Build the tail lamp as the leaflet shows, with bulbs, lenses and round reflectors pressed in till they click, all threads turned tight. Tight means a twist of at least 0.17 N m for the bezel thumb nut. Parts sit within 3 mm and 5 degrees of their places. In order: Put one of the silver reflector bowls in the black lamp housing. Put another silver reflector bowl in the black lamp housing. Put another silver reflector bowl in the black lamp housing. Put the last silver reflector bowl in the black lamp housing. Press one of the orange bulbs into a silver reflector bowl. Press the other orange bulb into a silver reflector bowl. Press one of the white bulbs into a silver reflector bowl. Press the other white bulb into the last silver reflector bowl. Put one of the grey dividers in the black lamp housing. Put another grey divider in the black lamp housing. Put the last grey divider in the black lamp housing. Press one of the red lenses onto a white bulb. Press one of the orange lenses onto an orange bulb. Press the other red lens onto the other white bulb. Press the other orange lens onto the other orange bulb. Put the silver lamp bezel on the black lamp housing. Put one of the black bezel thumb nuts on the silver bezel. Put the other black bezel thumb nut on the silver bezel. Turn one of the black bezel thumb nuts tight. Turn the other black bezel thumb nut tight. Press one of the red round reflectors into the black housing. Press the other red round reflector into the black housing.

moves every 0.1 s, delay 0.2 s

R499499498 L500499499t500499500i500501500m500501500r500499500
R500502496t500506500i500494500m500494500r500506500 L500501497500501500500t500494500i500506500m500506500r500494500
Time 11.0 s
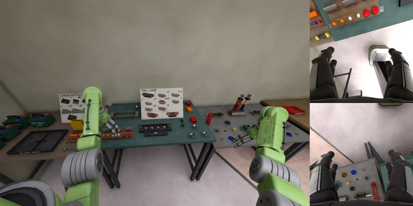C533 R644646352500600500402500521126t518426647i518574647m482574647r482426647e598600292 L423626365500600500598500479126t518574647i518426647m482426647r482574647e441589294 E512534

R502506493500501500500t500512500i500489500m500489500r500511500 L501505494501503501500t500488500i500512500m500512500r500488500
R503510485500502500500t500511500i500489500m500489500r500511500 L504511489502506501500t500489500i500512500m500512500r500488500
R502512475500503500500t500509499i500489499m500489499r500510499 L506517484503509501500t500491500i500511500m500511500r500489500
R499514462500505500500t500506500i500489500m500489500r500511500 L508523477504513502500t500494500i500511500m500511500r500489500e508540478
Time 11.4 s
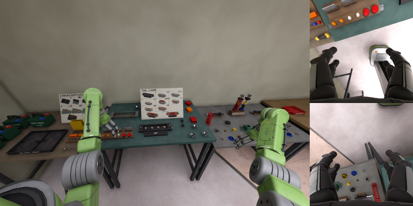C533 R645648350500600500402500522114t518435647i518565647m482565647r482435647e598601291 L424627363499600501597501476114t518565647i518435647m482435647r482565647e442591293 E512534

R496513451500506500500t500505500i500489500m500489500r500511500 L510529472505517503500t500495500i500511500m500511500r500489500
R495511454500505500500t500506500i500488500m500488500r500512500 L509526475504516503500t500495500i500511500m500511500r500489500
R494507466500504500500t500507500i500489500m500489500r500511500 L506517483503510501500t500493500i500511500m500511500r500489500
R494504474499503501500t500508500i500489500m500489500r500511500 L503511490502506500500t500492500i500511500m500511500r500489500
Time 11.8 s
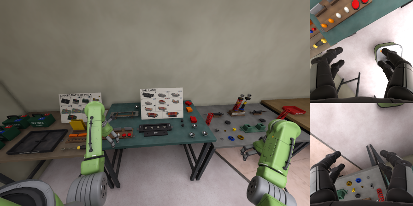C533 R644654334500600500404500529093t518443647i518552647m482552647r482448647e596616281 L427638354496600508590507456092t518556647i518448647m482448647r482552647e445607282 E512534

R494503476499503501500t500508500i500488500m500488500r500512500 L502511492501506500500t500491500i500512500m500512500r500488500
R495503476499503500500t500508500i500488500m500488500r500512500 L503510492501506501500t500491500i500512500m500512500r500488500
R494505467499504500500t500509500i500495500m500495500r500505500 L503510491502506501500t500491500i500512500m500512500r500488500
R492507452500506500500t500509500i500496500m500496500r500505500 L503512489502507500500t500492500i500505500m500505500r500495500
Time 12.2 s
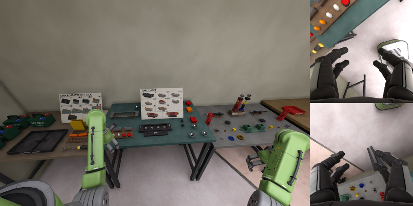C533 R643656324500600501406500533073t518452647i518540647m482540647r482459647e592621272 L429643350496599512585509448072t518548647i518460647m482460647r482540647e447616276 E512534

R490507447500506500500t500511500 L502511490502505500500t500490500i500505500m500505500r500495500
R490506452500505500500t500506499i500488498m500488498r500512498 L501506494501503500500t500488500e502504493
R492506463499504501500t500521494i500466488m500466488r500534488 L500503498t500487497i500521494m500521494r500479494
R495507474499503501500t500502500i500498500m500498500r500501500 Lt500498500i500501500m500501500r500499500
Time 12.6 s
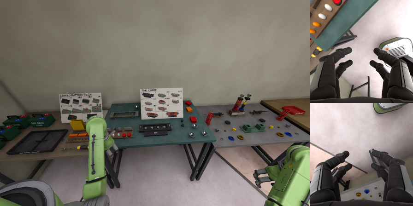C533 R639659303501600501409500541052t518465647i518533647m482533647r482467647e584625259 L431648346496599515579512440049t518535647i518470647m482470647r482530647e448622271 E512534

R497506484499502500500i500511502m500511502r500489502 Lt500492498i500508498m500508498r500492498
R499504492 Lt500501501i500491502m500491502r500509502
R500502496
hold
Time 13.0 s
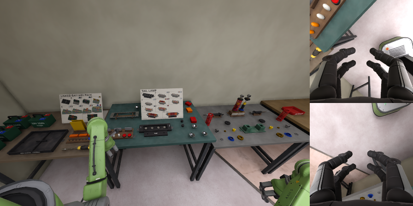C533 R637663294500600500411500545035t518471646i518522645m482522645r482478645e579628251 L431650346497599515579512440033t518527646i518478646m482478646r482522646e449623270 E512534

hold
R499499499 Lt500501500
hold
hold
hold
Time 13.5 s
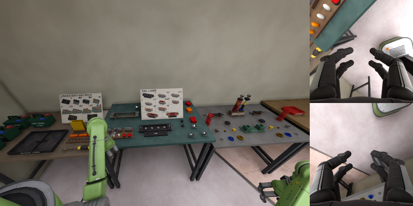C533 R637663293500600500411500545048t518468647i518532646m482532646r482468646e579629251 L431650346497599515579512440039t518527646i518473646m482473646r482527646e449623270 E512534

R499499499 L499499499
R499499498
hold
L499500499
hold
B501500500
B505501503
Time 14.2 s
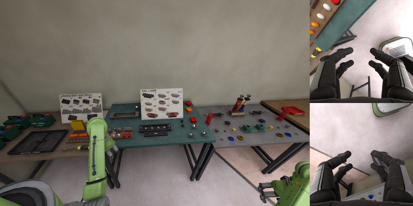C533 R637663292500600500411500545048t518468647i518532646m482532646r482468646e579628251 L431650346497599515579512440040t518528646i518472646m482472646r482528646e449623270 E512534

B513502508
B523503513
L499502503500500500500 B532505518
B540506522
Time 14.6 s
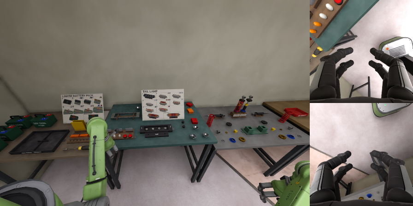C533 R637663293500600500411500545048t518468647i518532646m482532646r482468646e579629251 L431649347497599515579512440040t518528646i518472646m482472646r482528646e449623271 E512534

B546507526
B550508528
B553509530
B555509532
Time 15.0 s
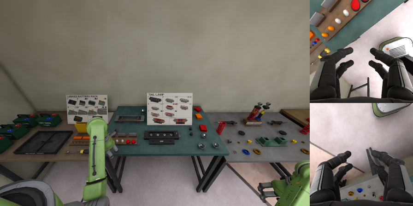C533 R637663293500600500411500545048t518468647i518532646m482532646r482468646e578629247 L431650346496599515579512440040t518528646i518472646m482472646r482528646e449623268 E512534

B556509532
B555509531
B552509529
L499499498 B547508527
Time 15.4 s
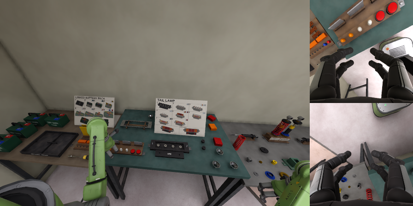C533 R637663292500600500411500545048t518468647i518532646m482532646r482468646e579628247 L431650346496599515579512440040t518528646i518472646m482472646r482528646e449623268 E512534

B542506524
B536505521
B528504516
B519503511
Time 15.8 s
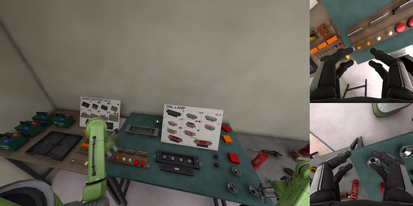C533 R637663292500600500411500545048t518468647i518532646m482532646r482468646e579628247 L431650345497599515579512440040t518528646i518472646m482472646r482528646e449623267 E512534

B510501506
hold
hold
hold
